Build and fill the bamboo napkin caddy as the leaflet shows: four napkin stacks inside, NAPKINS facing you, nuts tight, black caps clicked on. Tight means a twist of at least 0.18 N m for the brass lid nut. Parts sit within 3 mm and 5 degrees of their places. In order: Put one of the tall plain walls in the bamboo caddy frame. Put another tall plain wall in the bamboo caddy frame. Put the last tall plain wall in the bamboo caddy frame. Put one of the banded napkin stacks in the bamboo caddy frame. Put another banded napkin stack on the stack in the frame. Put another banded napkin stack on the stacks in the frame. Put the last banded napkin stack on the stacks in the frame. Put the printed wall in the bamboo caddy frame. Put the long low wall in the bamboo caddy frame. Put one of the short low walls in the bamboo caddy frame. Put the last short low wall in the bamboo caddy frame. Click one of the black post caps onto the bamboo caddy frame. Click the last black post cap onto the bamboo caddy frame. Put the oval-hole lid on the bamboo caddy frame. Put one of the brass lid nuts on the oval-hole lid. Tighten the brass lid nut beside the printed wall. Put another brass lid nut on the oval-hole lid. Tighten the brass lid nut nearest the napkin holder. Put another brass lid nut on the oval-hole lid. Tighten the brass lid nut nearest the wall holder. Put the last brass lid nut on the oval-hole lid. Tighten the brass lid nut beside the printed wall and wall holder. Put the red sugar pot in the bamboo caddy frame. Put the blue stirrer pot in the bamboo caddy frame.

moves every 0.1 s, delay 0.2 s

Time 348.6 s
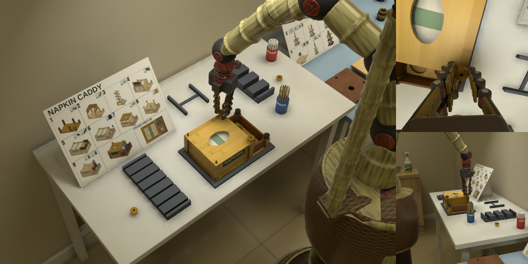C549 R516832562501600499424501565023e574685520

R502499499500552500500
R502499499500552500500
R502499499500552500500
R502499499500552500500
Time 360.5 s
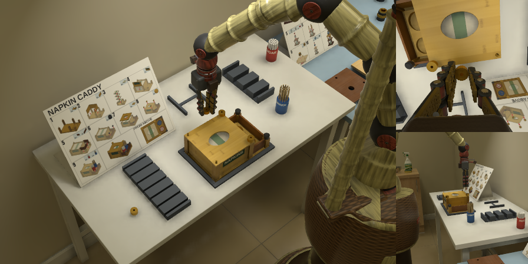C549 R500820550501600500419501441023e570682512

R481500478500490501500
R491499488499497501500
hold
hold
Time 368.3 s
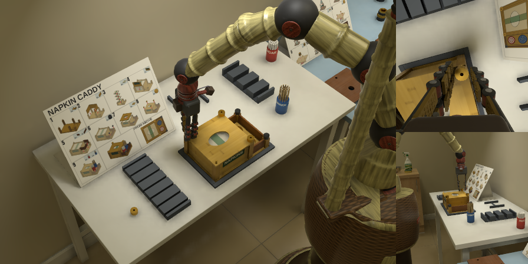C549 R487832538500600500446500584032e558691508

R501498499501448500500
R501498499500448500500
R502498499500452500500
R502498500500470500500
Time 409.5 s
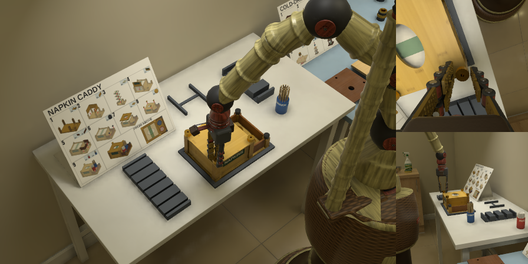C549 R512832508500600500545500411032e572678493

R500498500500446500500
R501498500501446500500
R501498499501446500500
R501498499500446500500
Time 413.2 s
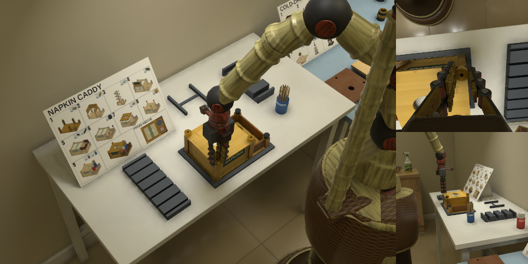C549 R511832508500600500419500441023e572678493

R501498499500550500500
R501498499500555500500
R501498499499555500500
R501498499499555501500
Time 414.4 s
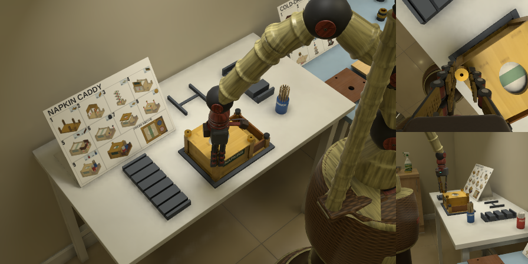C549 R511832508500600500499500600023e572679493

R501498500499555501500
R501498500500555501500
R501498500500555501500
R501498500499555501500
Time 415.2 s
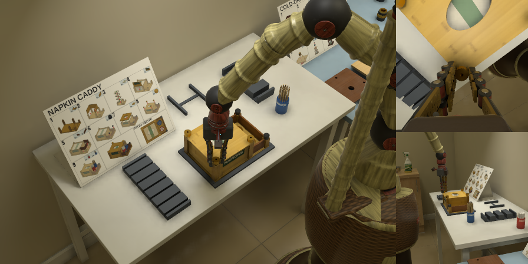C549 R511832508501600500600499493023e572679493

R502498501500555501500
R502498501500556501500
R502498501500556501500
R502498500500555501500
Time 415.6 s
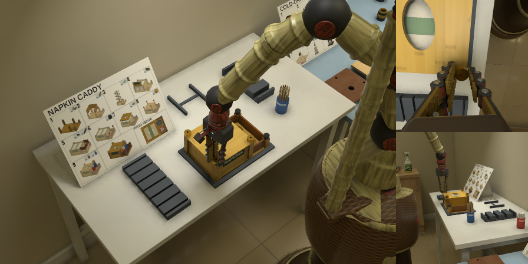C549 R511832508501600500563499422023e572679493

R502498500500542501500
R501498500500521500500
Re494499500
hold
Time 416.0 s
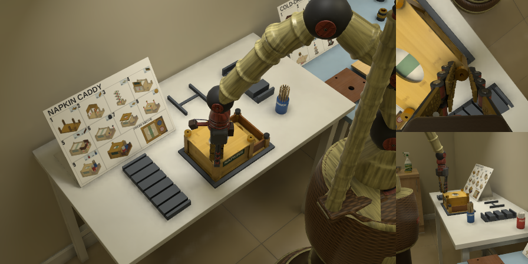C549 R511832508500600500499500400023e572679493

hold
hold
R502498501501495500510
R501498501501489500509
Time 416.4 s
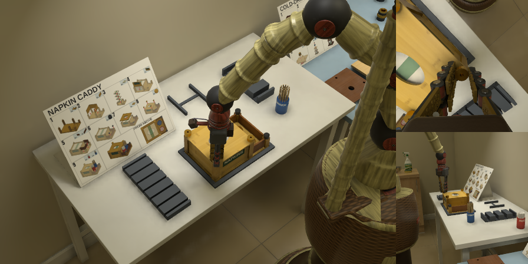C549 R511832508500600500497500400023e572678493

R501498501500472500500
R501498501500454500500
R500498501501446500500
R501498500501445500500
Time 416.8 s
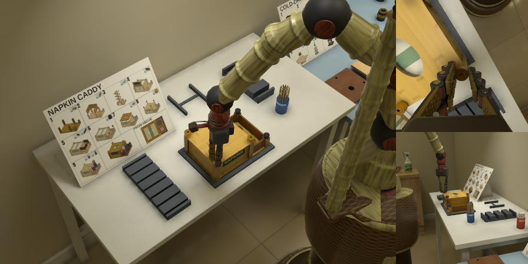C549 R511832508500600500526499403024e572678493

R501498499500445500500
R501498499500445500500
R501498499500446500500
R501498499501446500500
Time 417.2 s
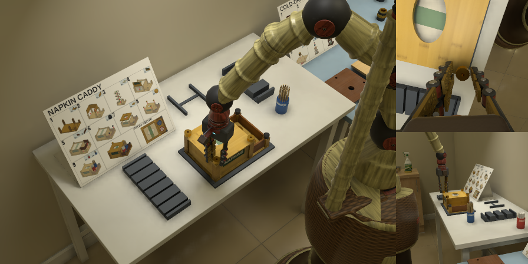C549 R511832508500600500588500453032e572678493

R501498499501446500500
R501498499500446500500
R501499499500445500500
R501499499500445500500
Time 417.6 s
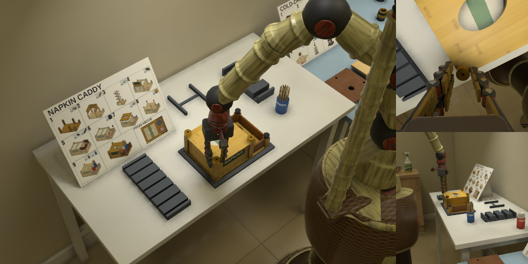C549 R511832508500600500595500532032e572678493

R501498499501446500500
R501498499501446500500
R502498499500446500500
R502498499500446500500
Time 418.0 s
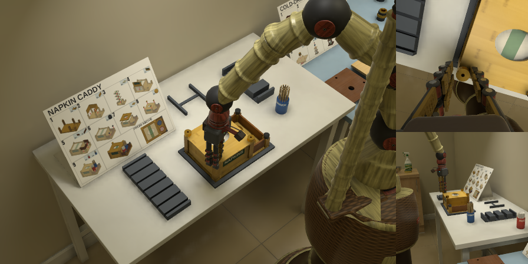C549 R511832508500600500542500591032e572678493

R502498499501446500500
R502498499501446500500
R501498499501446500500
R501498499500445500500
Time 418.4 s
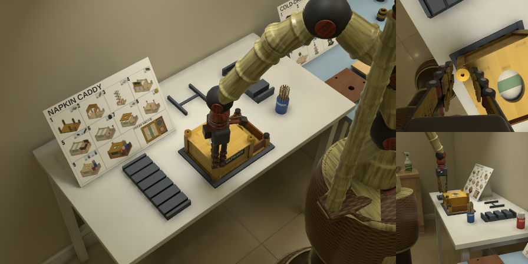C549 R511832508500600500463500593032e572678493

R502499499500445500500
R502499500501446500500
R502498500501446500500
R502498500501446500500
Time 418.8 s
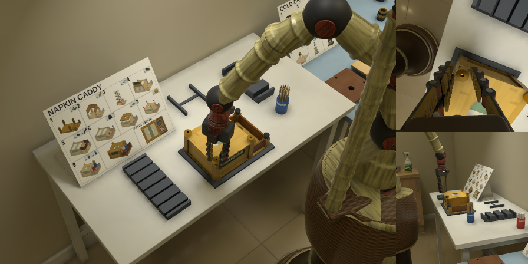C549 R511832507500600500407500536032e572678493

R502498500500446500500
R502498500500449500500
R501498500500468500500
hold
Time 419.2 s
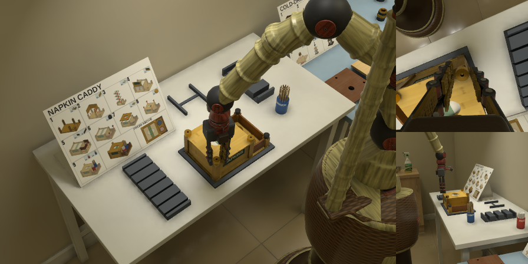C549 R511832508500600500409500458032e572678493

hold
hold
R502498499500500500481
hold
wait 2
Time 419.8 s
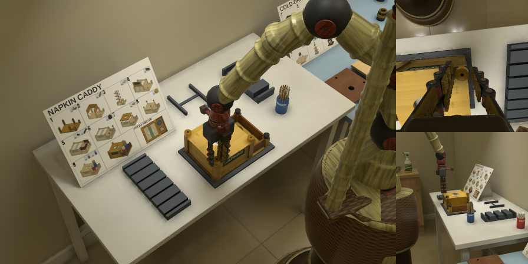C549 R512832508500600500419500441032e572678493

hold
hold
hold
hold
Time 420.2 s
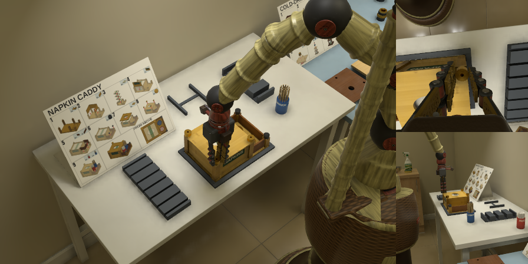C549 R512832508500600500419500441024e572678493

hold
hold
R501498500500512500500
R501498499500534501500
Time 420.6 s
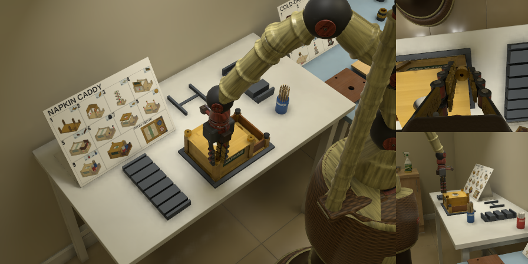C549 R512832508500600500419500441023e572678493

R501498499500550501500
R501498499500554500500
R501498499499555500500
R501498499499555501500
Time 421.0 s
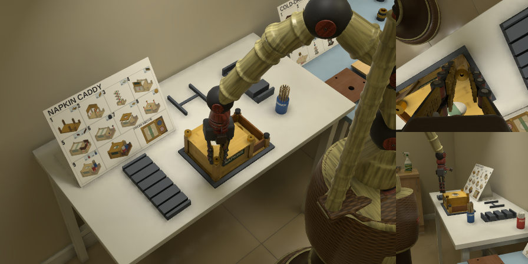C549 R511832508500600500400500491023e572678493

R501498499500555500500
R501498499500555500500
R501499499499555501500
R501499499499555501500
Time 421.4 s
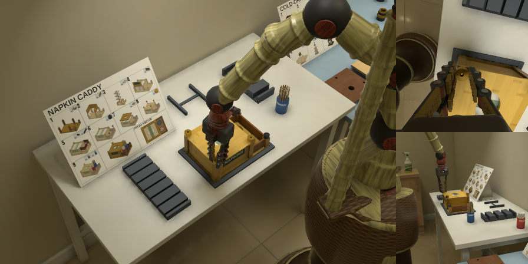C549 R511832508500600500426500567023e572678493

R501499499499555500500
R500499499499555500500
R501498499499555500500
R501499499500555501500
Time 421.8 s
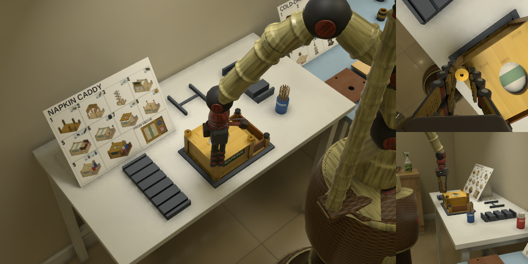C549 R511832508500600500499500600023e572678493

R501499499500555501500
R501499499499555501500
R501499500499555501500
R501499500499555501500
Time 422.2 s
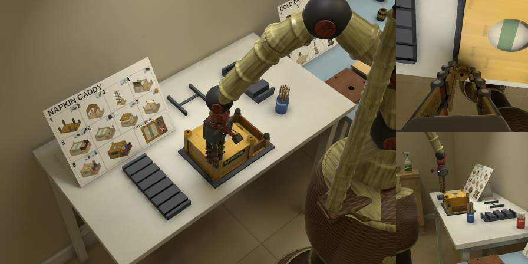C549 R511832508500600501573499569023e572679493

R501499500500555501500
R501498500500555501500
R501499500500555501500
R501499500500555501500
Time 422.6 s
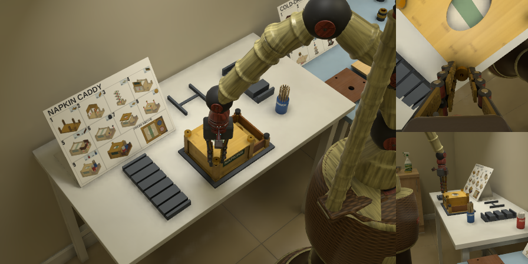C549 R511832508501600500600499493023e572679493

R501498500500543501500
R501498501500522501500
hold
hold
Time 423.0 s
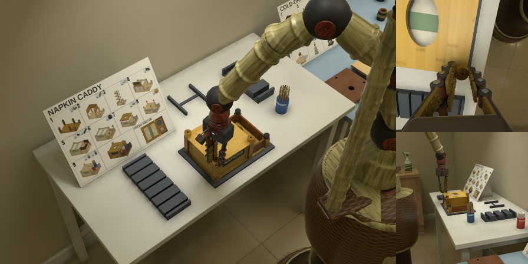C549 R511832508500600500574500432024e572679493

R502498501500523500500
R502498501500546500500
R502498500500555500500
R502498500501553500500
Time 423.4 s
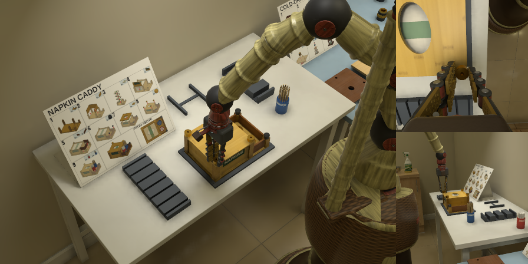C549 R511832508500600499555499416024e572679493

R501498500501534500500
hold
hold
hold
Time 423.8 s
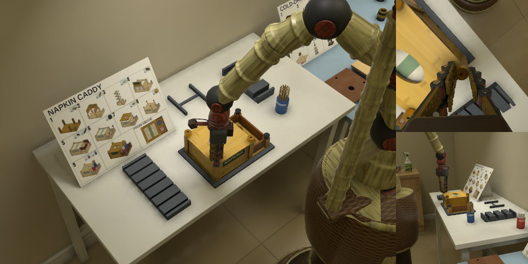C549 R511832508500600500498500400023e572679493

R502499501501496500510
R502499501501489500509
R502498501501472500500
R501498500500454500500
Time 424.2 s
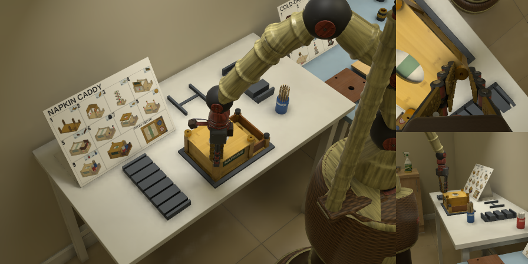C549 R511832508500600500501500400023e572679493

R501498501500445500500
R501499500501443500500
R501499499501444500500
R501498498501445500500
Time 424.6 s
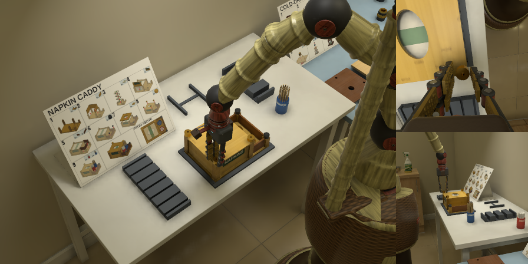C549 R511832508500600500563500422032e572679493

R501498499500445500500
R501498500500445500500
R501498500500445500500
R501498499501445500500
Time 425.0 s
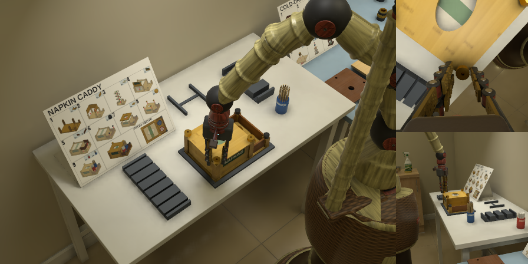C549 R511832508500600500600500494032e572679493

R501498499501445500500
R501498498500445500500
R501499499500445500500
R501499499501445500500
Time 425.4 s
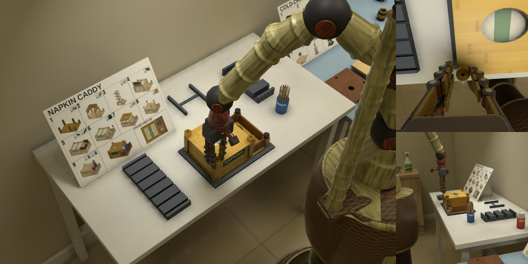C549 R511832508500600500572500569032e572679493

R502498499501445500500
R502498499501445500500
R502498499500446500500
R501498499500445500500
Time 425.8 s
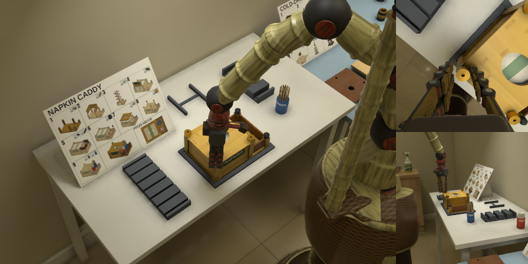C549 R511832508500600500498500600032e572679493

R501498499501445500500
R502499499501445500500
R502498499501445500500
R502498500501445500500
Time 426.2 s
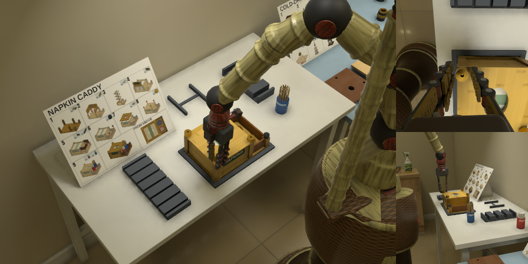C549 R511832507500600500425500566032e572678493

R502498500500445500500
R502498500500445500500
R501498500501445500500
R502498500501445500500
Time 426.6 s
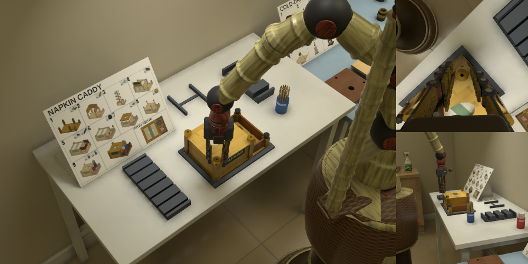C549 R511832508500600500400500490032e572678493

R502499500501445500500
R502498500500449500500
R501498500500468500500
hold
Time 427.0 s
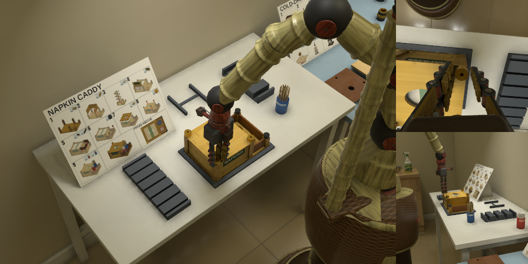C549 R512832508500600500439500420032e573678493

hold
R502498499500500500500
hold
hold
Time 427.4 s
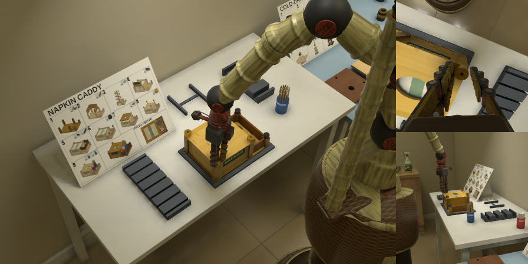C549 R511832508500600500455500411032e573678493

R501499499500500500481
hold
hold
R501498500
hold
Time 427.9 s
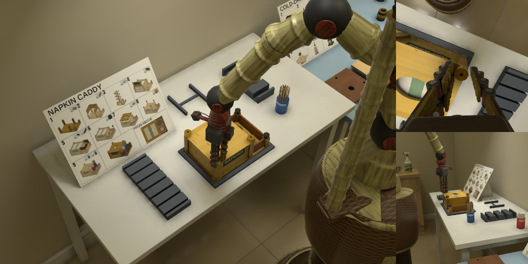C549 R511832508500600500456500410032e572678493

hold
hold
hold
R502498499500504500500
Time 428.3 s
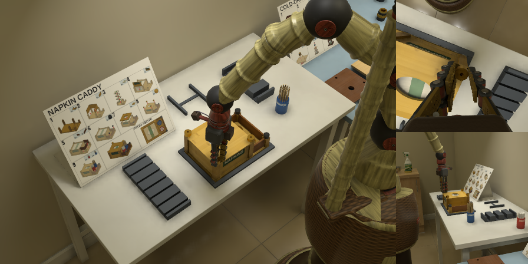C549 R511832508500600500455500410023e572678493

R502498499500522500500
R502498499500541500500
R502498499500550500500
R502498499500552500500
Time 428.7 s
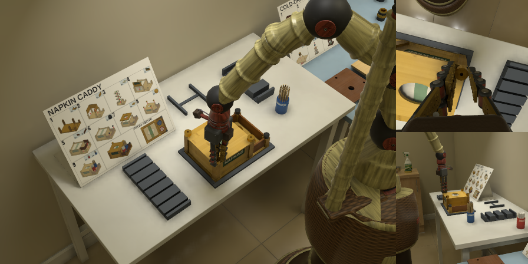C549 R511832508500600500437500422024e572678493

R501498498499552501500
R500499498499553501500
R501499499500552500500
R501499499500552500500
